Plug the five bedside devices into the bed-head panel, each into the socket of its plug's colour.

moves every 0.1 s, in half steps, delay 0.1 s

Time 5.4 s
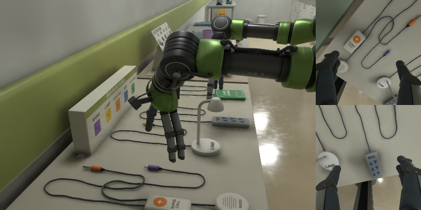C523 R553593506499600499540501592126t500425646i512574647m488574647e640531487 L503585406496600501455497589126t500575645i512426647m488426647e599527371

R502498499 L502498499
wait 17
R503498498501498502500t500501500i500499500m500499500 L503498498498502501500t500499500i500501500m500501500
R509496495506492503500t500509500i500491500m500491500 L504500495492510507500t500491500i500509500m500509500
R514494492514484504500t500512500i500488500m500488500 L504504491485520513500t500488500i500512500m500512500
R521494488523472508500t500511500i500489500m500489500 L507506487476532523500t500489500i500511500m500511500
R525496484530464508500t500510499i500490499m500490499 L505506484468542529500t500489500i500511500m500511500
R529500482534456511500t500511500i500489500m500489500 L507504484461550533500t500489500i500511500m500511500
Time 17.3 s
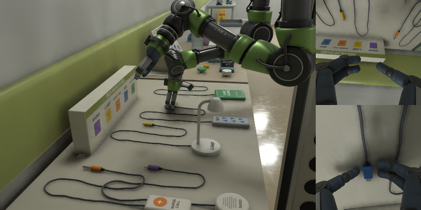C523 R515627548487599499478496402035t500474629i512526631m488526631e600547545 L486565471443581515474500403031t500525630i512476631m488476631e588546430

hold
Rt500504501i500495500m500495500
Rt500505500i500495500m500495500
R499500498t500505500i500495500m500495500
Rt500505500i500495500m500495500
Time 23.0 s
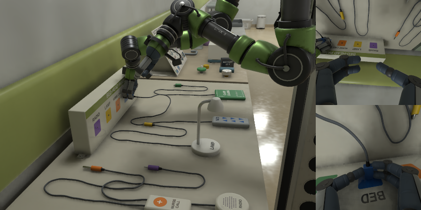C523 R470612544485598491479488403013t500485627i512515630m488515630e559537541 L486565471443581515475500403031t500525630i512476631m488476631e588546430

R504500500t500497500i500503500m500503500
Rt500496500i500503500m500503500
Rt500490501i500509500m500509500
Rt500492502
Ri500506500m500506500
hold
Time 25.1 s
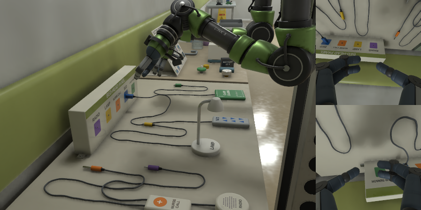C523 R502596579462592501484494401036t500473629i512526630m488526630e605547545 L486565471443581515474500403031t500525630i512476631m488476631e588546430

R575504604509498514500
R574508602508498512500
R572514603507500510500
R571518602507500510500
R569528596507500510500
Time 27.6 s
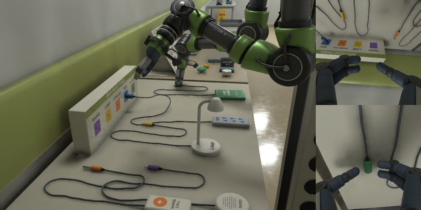C523 R528624620486599498486496401036t500473629i512526630m488526630e598547548 L486565471443581515474500403031t500525630i512476631m488476631e588546430

R501520497
hold
R501502497
hold
hold
Rt500504500i500495500m500495500
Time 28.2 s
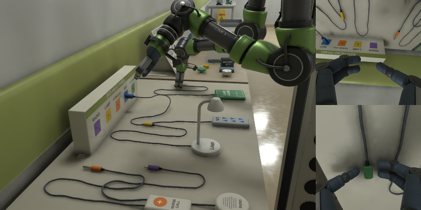C523 R528627620488599498486496401035t500473629i512526630m488526630e596547550 L486565471443581515474500403031t500525630i512476631m488476631e588546430

hold
Rt500504500
Rt500504501i500496501m500495501
Rt500504501i500496501
Rt500504501i500495500m500495500
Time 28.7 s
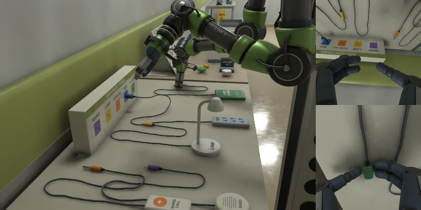C523 R528627620488599498486496401024t500479629i512521631m488520631e596547550 L486565471443581515474500403031t500525630i512476631m488476631e588546430

Rt500504501i500495500m500495500
Rt500504501i500495500m500495500
Rt500505500i500495500m500495500
Rt500504498i500497498m500497498
Rt500512492i500490494m500490494
Rt500520485i500484490m500484490
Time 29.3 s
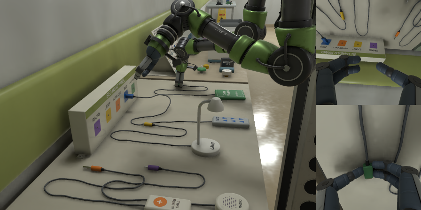C523 R528627620488599498486496401015t500483630i512515631m488515631e596547550 L486565471443581515474500403031t500525630i512476631m488476631e588546430

R502490499t500521483i500483489m500483489
R502468499499500503500t500520485i500482490m500482490
R498446492502500510500t500519487
R493430481504500522500
R487426466507502534500
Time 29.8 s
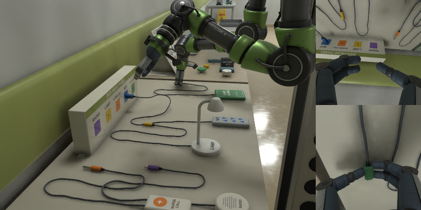C523 R528623619486599498486496401012t500486626i512515630m488515630e598547549 L486565471443581515475500403031t500525630i512476631m488476631e588546430

R476430454509502542500
R465442435509502542500
R451450417507502543500
R440460404504502538500
R435468398503502530500
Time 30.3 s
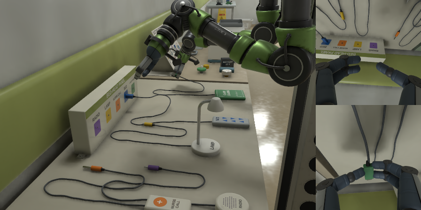C523 R521609609459591503486497401012t500486626i512515630m488515630e611546539 L486565471443581515475500403031t500525630i512476631m488476631e588546430

R431478393499502518500t500518488i500482489m500482489
R426488393496502506500
R423494395493502494500
R419502396491502480500
R421510404488502470500
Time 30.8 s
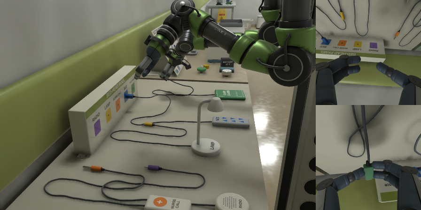C523 R506604586448586504484495401012t500486626i512515630m488515630e614546542 L486565471443581515475500403031t500525630i512476631m488476631e588546430

R424516416487500462500
R433520432485500458500
R443524449487500458500t500518489m500481489
R455522466489500463500
R468520479492500473500
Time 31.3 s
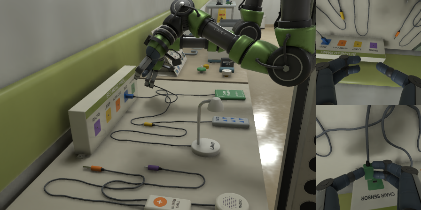C523 R490609568473596497481492402012t500486626i512515630m488515630e588546546 L486565471443581515475500403031t500525630i512476631m488476631e588546430

R482512489494500483500
hold
hold
hold
hold
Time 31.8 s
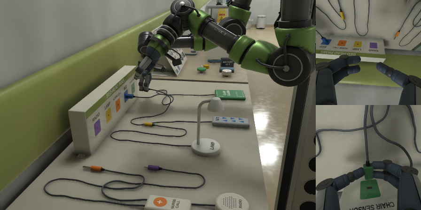C523 R486612565486599493480491402012t500486627i512515630m488515630e576543547 L486565471443581515474500403031t500525630i512476631m488476631e588546430

hold
R485500505497500499500
R471500509496500500500
R463500510494500501500
R468500508
